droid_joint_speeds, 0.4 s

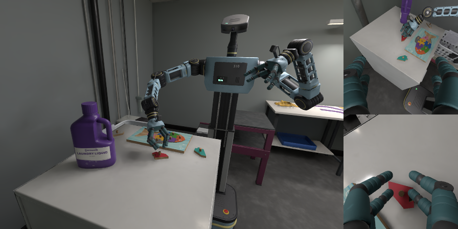R joints 60 55 -77 74 -75 40 -133, 617 -281 70, 46 46 -76, 71 -71 0, 26, tips 19 -21 131, 19 21 131, -19 21 131, -19 -21 132. L joints 45 39 -12 126 -94 94 -86, 442 114 382, 34 -69 -64, -85 -52 10, 112, tips 19 66 131, 19 -66 131, -19 -66 131, -19 66 131. Torso joints 913. Base. Camera 1255 -29 464, -90 -28 -33, -31 95 2

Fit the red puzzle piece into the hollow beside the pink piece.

[-0.07, -0.08, -0.01, -0.12, 0.01, -0.07, -0.06, 0.77, 0.000, 0.000, 0.000, 0.000, 0.000, 0.000, 0.000, 0.000, 0.000, 0.000, 0.000, 0.000, 0.00, 0.00, 0.00, 0.00, 0.00, 0.00, 0.00, 0.00, 0.000, 0.000, 0.000, 0.000, 0.000, 0.000, 0.000, 0.000, 0.000, 0.000, 0.000, 0.000, 0.000, 0.000, 0.000, 0.000]
